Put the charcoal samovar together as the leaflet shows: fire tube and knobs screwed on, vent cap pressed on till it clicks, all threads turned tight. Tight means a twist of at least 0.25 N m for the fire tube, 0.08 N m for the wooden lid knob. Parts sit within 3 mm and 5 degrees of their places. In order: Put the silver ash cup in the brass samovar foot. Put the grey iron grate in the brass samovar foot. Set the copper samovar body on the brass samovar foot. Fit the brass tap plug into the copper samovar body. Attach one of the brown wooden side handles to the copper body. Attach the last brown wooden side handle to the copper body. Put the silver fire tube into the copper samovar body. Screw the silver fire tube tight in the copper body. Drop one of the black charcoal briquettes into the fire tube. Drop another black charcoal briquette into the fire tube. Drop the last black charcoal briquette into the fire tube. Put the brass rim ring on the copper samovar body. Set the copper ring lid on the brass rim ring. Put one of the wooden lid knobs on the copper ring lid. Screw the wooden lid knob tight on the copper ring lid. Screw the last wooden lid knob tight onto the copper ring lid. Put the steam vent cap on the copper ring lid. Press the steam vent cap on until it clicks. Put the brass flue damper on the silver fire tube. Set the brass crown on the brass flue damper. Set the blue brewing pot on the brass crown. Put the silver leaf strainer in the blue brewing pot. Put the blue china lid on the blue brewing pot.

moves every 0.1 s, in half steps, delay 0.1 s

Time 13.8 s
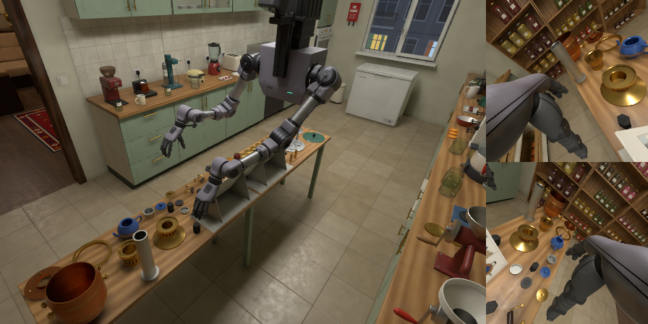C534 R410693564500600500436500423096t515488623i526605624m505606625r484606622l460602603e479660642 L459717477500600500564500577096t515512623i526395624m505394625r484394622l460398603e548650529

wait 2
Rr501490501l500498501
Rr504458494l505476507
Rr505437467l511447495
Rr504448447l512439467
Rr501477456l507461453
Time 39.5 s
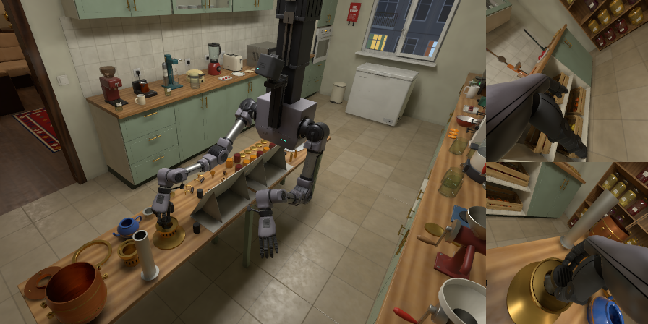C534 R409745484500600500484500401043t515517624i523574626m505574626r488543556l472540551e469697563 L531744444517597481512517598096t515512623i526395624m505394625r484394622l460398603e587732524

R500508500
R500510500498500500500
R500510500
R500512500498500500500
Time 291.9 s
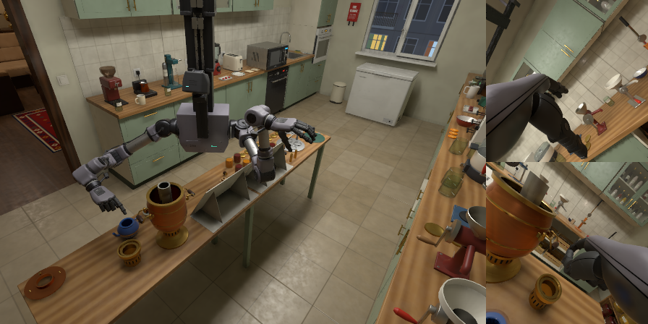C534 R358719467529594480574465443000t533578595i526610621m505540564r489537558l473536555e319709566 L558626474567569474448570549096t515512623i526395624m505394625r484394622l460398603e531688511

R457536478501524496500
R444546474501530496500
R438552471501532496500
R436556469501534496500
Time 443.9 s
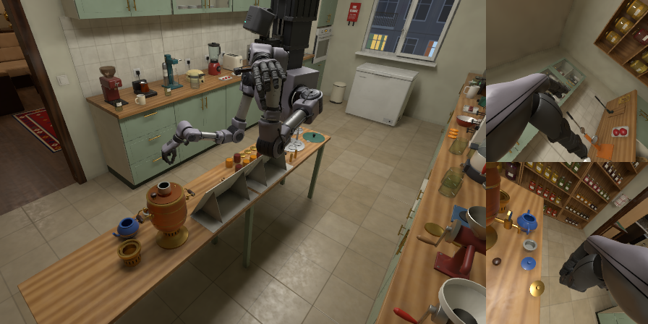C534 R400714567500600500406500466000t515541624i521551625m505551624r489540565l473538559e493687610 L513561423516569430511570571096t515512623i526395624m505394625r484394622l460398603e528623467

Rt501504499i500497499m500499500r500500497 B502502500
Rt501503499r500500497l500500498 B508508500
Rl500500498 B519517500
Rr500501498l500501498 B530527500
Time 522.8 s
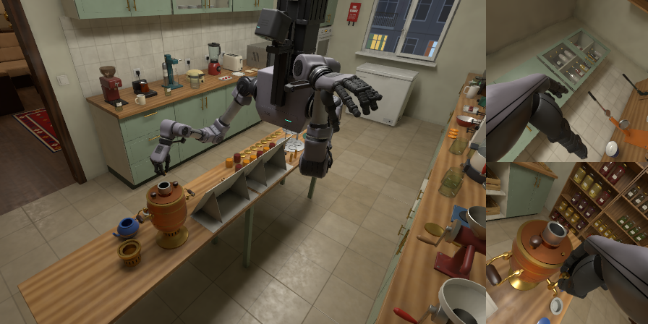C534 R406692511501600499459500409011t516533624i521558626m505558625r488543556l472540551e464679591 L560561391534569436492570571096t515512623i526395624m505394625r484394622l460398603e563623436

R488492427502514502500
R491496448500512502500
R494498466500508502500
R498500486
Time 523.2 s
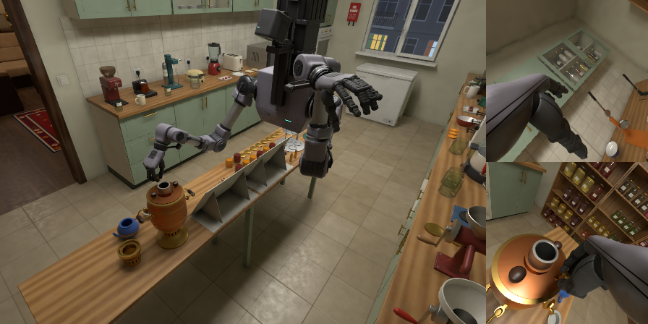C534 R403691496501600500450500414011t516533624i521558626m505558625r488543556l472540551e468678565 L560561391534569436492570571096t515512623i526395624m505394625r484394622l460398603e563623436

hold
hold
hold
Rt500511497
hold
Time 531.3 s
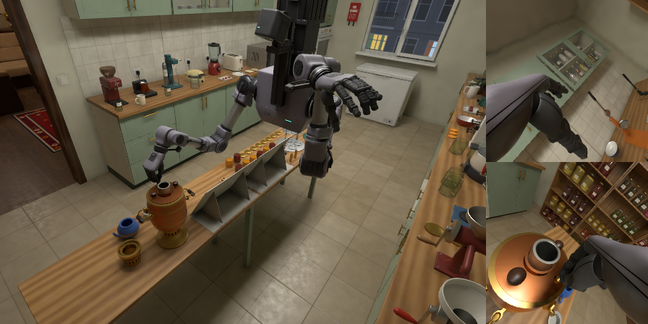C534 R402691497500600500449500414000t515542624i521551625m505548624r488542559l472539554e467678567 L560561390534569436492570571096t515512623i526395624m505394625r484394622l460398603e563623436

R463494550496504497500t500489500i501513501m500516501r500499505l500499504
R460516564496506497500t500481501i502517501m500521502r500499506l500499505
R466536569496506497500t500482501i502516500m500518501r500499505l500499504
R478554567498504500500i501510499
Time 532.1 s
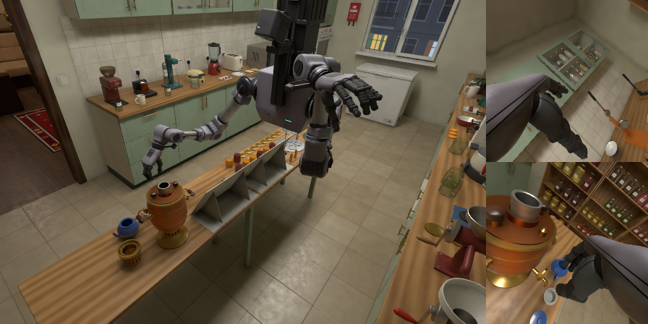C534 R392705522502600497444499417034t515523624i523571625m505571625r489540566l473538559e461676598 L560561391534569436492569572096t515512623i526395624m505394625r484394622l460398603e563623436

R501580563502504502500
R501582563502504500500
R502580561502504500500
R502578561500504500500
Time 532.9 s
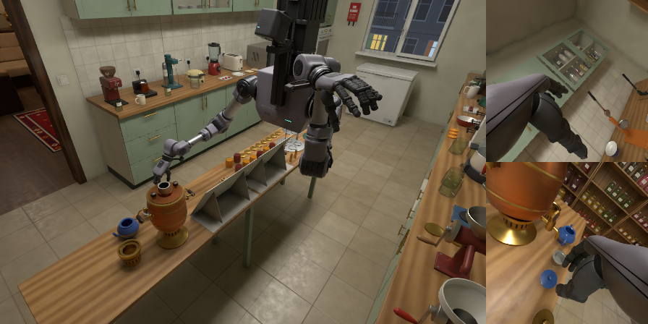C534 R392740549501600499439500421034t515522624i523571625m505571625r489540566l473538559e470676616 L560561391534569436492569572096t515512623i526395624m505394625r484394622l460398603e563623436

R502576559502504500500
R501568555502504502500
R502560547502504500500
R501540531
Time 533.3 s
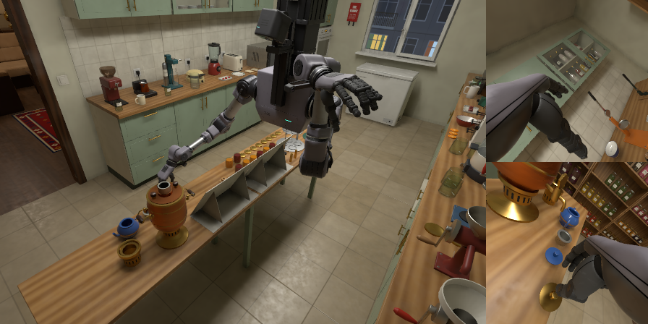C534 R393759563501600501437501423034t515522624i523571625m505571625r489540566l473538559e472677617 L560561391534569436492569572096t515512623i526395624m505394625r484394622l460398603e563623436

R499524516
R499510508
hold
hold
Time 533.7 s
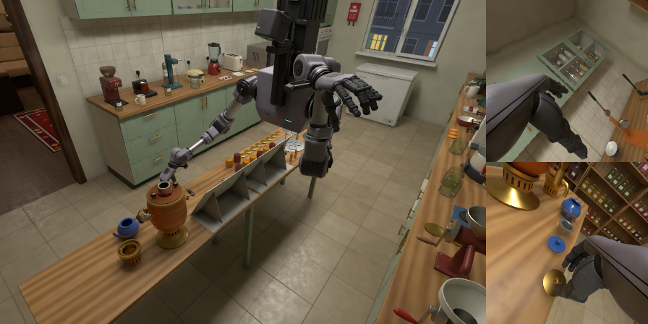C534 R393763567501600501436501423034t515522624i523571625m505571625r489540566l473538559e472677616 L560561391534569436492570571096t515512623i526395624m505394625r484394622l460398603e563623436

hold
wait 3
R500504500
R500510498500500502500
R500516498
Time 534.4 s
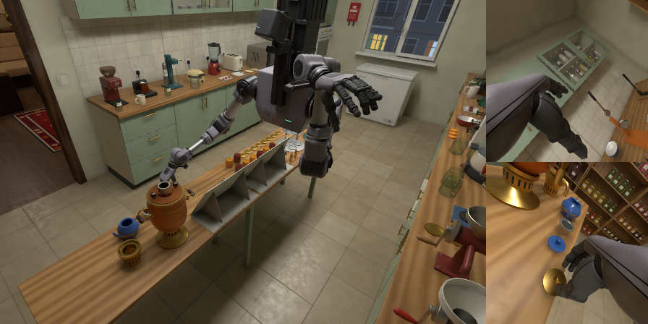C534 R393764566500600501436501423034t515522624i523571625m505571625r489540566l473538559e472678615 L560561391534569436492570572096t515512623i526395624m505394625r484394622l460398603e563623436

R500522500
R498524500
R498524500
R498520500498502502500
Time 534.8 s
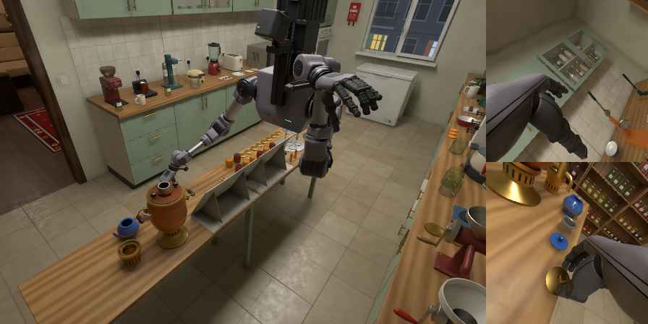C534 R392769566500600501436501423034t515522624i523571625m505571625r489540566l473538559e471679611 L560561391534569436492570571096t515512623i526395624m505394625r484394622l460398603e563623436

R498512500t500503500i500499500m500498500
R500504500500500500500t500506500i500496500m500495500
R500502500m500495500
Rt500505500i500496500m500495500
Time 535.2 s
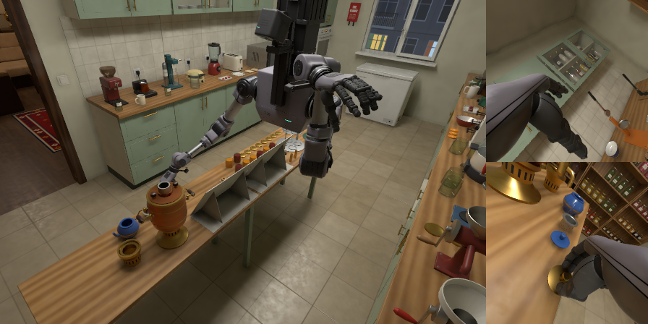C534 R392771566500600500436500423026t515527624i522568625m505567625r489540566l473538559e471679610 L560561391534569436492570571096t515512623i526395624m505394625r484394622l460398603e563623436

Rt500504500i500495500m500495500
Rt500504500m500495500
Rt500504500i500495500m500495500
Rt500504500i500495500m500495500
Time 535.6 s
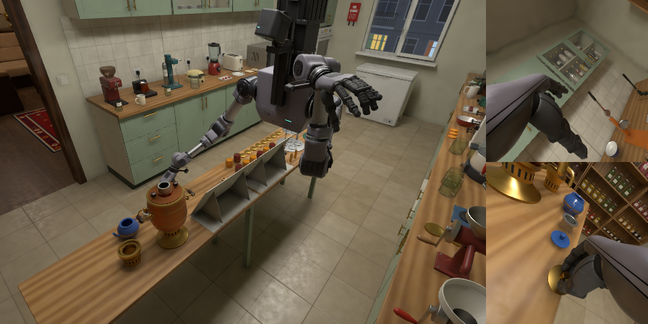C534 R392771566500600500436500423017t515531624i522564625m505562625r489540566l473538559e471679610 L560561391534569436492570572096t515512623i526395624m505394625r484394622l460398603e563623436

Rt500504500i500495500m500495500
Rt500499500i500495500m500499500
Rt500503499i500499500m500498499
Rt501508498i500498499m500497498r500500498l500500499
Rt501513496i500497498m500495497r500500497l500500497
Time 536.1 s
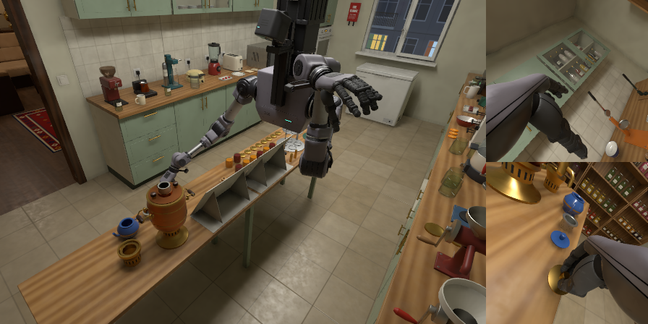C534 R392771566500600500436500423013t515532625i522560626m505559626r489540566l473538559e471679610 L560561391534569436492570571096t515512623i526395624m505394625r484394622l460398603e563623436

R500498500t501509497m500496498
R500492500t501509498i500496499r500500497
R500484500t500508498i500495499m500495499r500500497l500500498
R500470498l500500498
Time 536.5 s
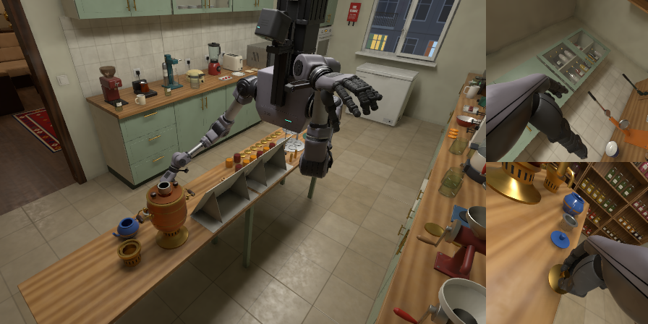C534 R392770566500600500436500423011t515534624i522560625m505559625r489540563l473538556e471679611 L560561391534569436492570571096t515512623i526395624m505394625r484394622l460398603e563623436

R504452490500498500500m500495498r500500497l500500498
R507438481500496500500t501510497i500495498m500494497l500501498
R511428469500494500500t501511497i500494498r500501497l500501498
R514420456500492500500t501512496l500501498
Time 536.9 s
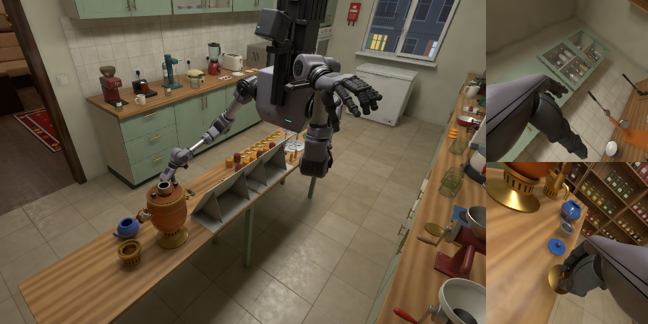C534 R393760564499600500437500423010t515534624i522560625m505559626r489540559l473538554e473677617 L560561391534569436492569572096t515512623i526395624m505394625r484394622l460398603e563623436

R517414446500490500500r500501498l500501498
R519416447500490500500r500501498
R520416445498490498500
R520414443498490498500
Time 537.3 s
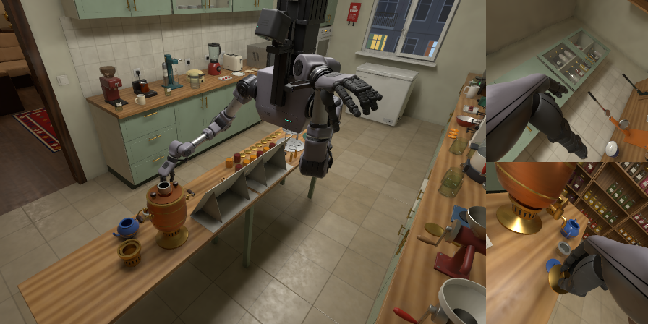C534 R398740552499600500443500418010t515534624i522560625m505559625r488541557l472539551e472674623 L560561391534569436492570571096t515512623i526395624m505394625r484394622l460398603e563623436

R520412443500490500500r500502499l500501499
R520416445500490500500
R520414443500490498500
R518416444500490498500
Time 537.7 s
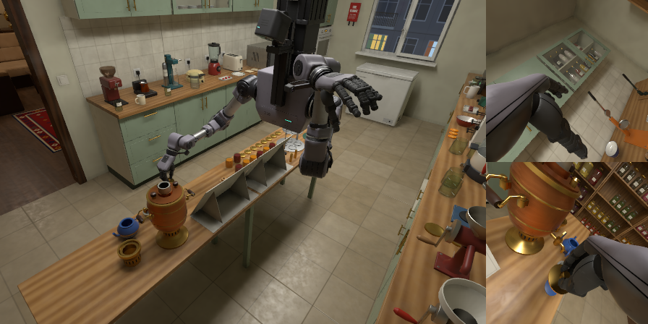C534 R402721540499600500449500414010t515534624i522560625m505559625r488543555l472540550e468673620 L560561391534569436492570571096t515512623i526395624m505394625r484394622l460398603e563623436

R520412443500490500500
R520416445500490500500
R520416443500490498500
R520414443498490498500
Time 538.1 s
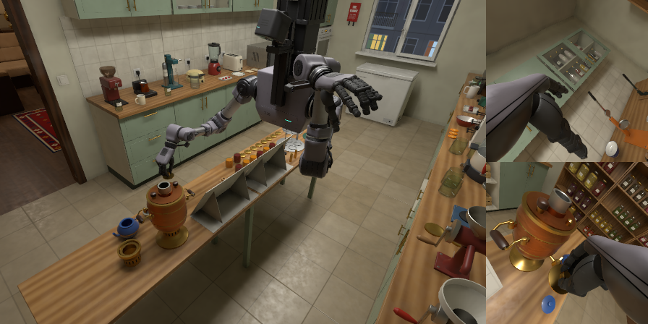C534 R407703528499600500455500411010t515534624i522560625m505559625r488543555l472540550e465676609 L560561391534569436492570571096t515512623i526395624m505394625r484394622l460398603e563623436

R520412443498490500500
R520416445500490500500
R518418442500488500500
R515434438500490500500
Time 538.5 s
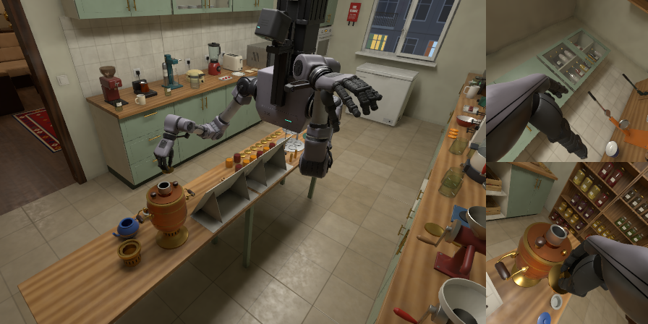C534 R411684515499600499462499407010t515534624i522560625m505559625r488543555l472540550e461677590 L560561391534569436492570571096t515512623i526395624m505394625r484394622l460398603e563623436

R514454433502492500500
R511478423502492498500
R505498414500492500500
R502514419500494500500
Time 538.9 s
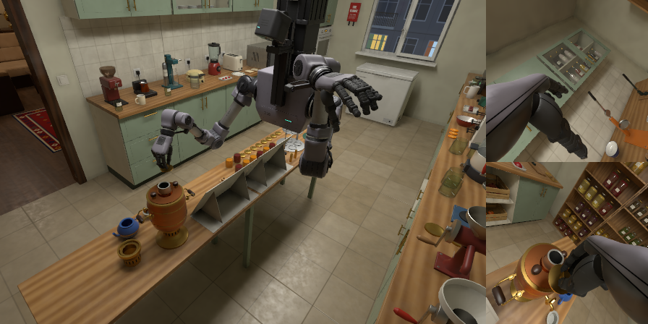C534 R414675499500600500469500405010t515534624i522560625m505559625r488543555l472540550e466677564 L560561390534569436492570571096t515512623i526395624m505394625r484394622l460398603e563623436

R500520427500496500500
R499518447500496502500
R500512467
R500506488
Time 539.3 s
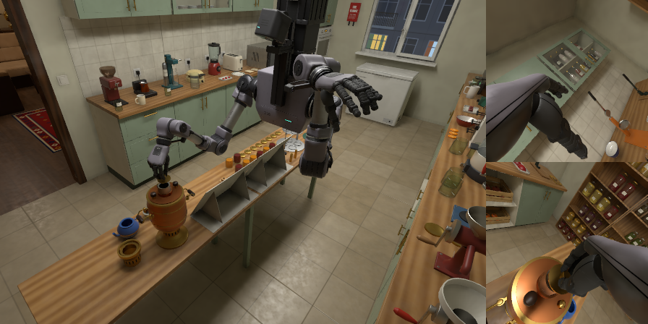C534 R414679486500600500472500404010t515534624i522560625m505559625r488543555l472540550e470675553 L560561390534569436492570571096t515512623i526395624m505394625r484394622l460398603e563623436

hold
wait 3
R498500500
hold
R498500502
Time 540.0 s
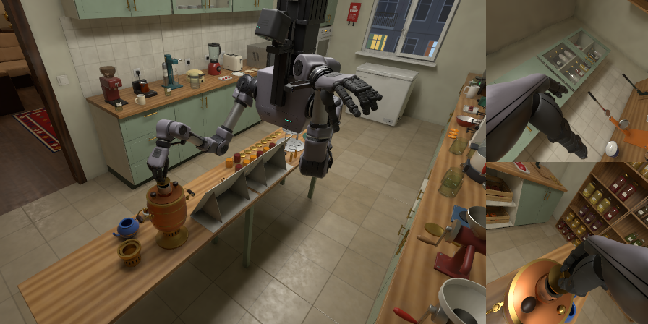C534 R414680484499600500472500404010t515534624i522560625m505559625r488543555l472540550e471675551 L560561391534569436492570572096t515512623i526395624m505394625r484394622l460398603e563623436

hold
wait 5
R500502500
R500506502
R500508502500500502500
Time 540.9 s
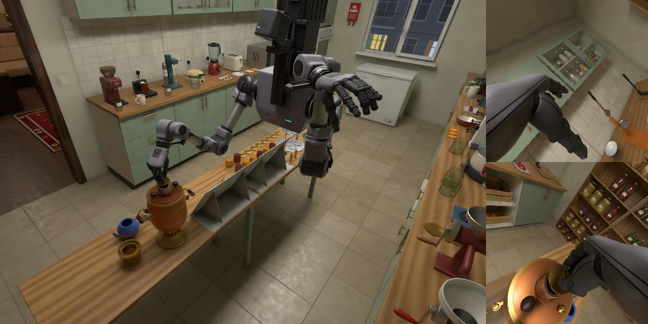C534 R414680485499600500472499404010t515534624i522560625m505559625r488543555l472540550e471675552 L560561391534569436492570571096t515512623i526395624m505394625r484394622l460398603e563623436

R501510504499500504500
R501510504499500504500
R500510502
R500510500
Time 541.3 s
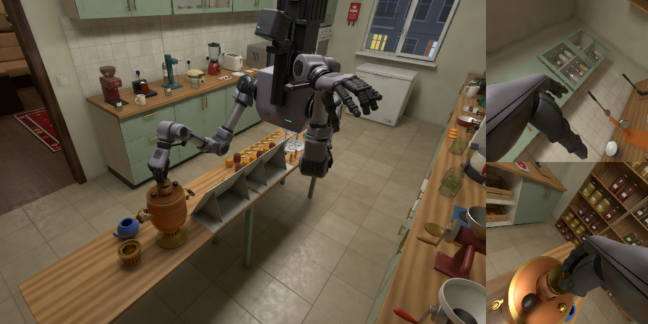C534 R414682485497600499472499404010t515534624i522560625m505559625r488543555l472540550e472676553 L560561391534569436492569572096t515512623i526395624m505394625r484394622l460398603e563623436

R500510500
R500508500
R500506500
R500508500
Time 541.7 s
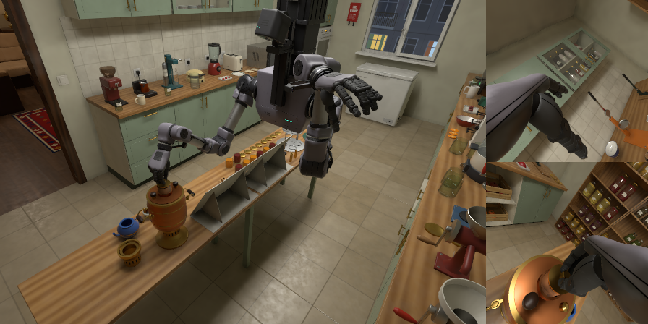C534 R414684485497600499472499404010t515534624i522560625m505559625r488543555l472540550e473677554 L560561391534569436492570572096t515512623i526395624m505394625r484394622l460398603e563623436

R500510500t501511497
R500508500
R500506500
R500500500
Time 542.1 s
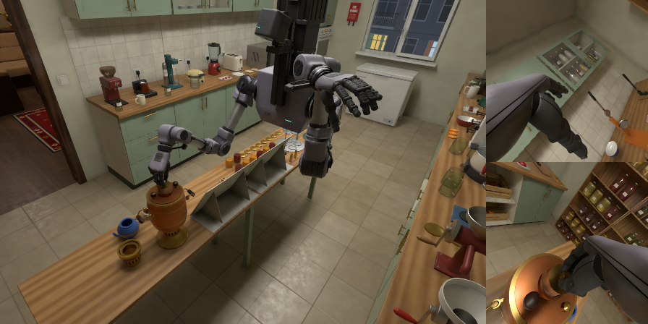C534 R414686485497600499472498404010t515534624i522559625m505558625r488543555l472540550e473677554 L560561391534569436492570571096t515512623i526395624m505394625r484394622l460398603e563623436

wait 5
Rt500509497i500495498m500495498
Rt500503499i500498499m500498499
Rt500499500i500501500m500501500
hold
Rt500499500i500501500m500501500
Ri500501500m500501500
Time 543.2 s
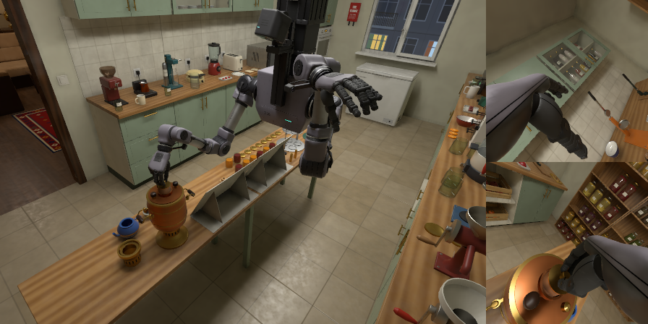C534 R414686485497600499472499404014t515532624i522561625m505560626r488543555l472540550e473677554 L560561391534569436492570571096t515512623i526395624m505394625r484394622l460398603e563623436

Rt500497500i500503500m500503500
Rt500494500i501506500m500508500r500499503l500499502
Rm500507500r500497506l501498505
Rm500504500r500497507l501498506
R500498500t500499500r500498506l500498505
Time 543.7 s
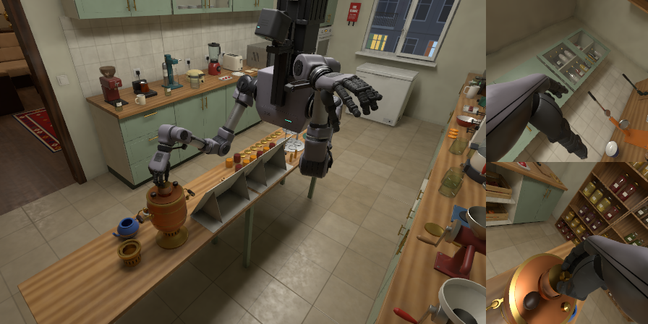C534 R414686485497600499472499404026t515526624i522567625m505568625r489541561l473538555e473677554 L560561391534569436492570571096t515512623i526395624m505394625r484394622l460398603e563623436

R500492500r500499505l500499504
R500484502r500500503l500500503
R497472508498498500500r500500502
R493462515498496500500t500498500i500502500m500502500
